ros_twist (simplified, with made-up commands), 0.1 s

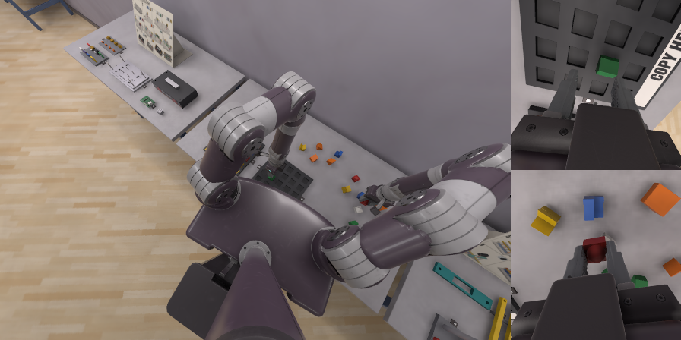R 371 -360 85, 1 -1 -100, -5 -100 1, 29. L 309 89 72, 0 0 -100, -99 12 0, 48. Base. Camera -7 24 882, 32 17 -93, 47 -88 0

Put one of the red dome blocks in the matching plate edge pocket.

right_twist: {linear: {x: -0.081, y: 0.222, z: -0.003}, angular: {x: 0.01, y: 0.01, z: -0.11}}
right_gripper: {position: 0.017}
left_twist: {linear: {x: 0.045, y: 0.010, z: 0.002}, angular: {x: 0.00, y: 0.01, z: 0.22}}
left_gripper: {position: 0.048}
cmd_vel: {linear: {x: 0.000, y: 0.000}, angular: {z: 0.00}}
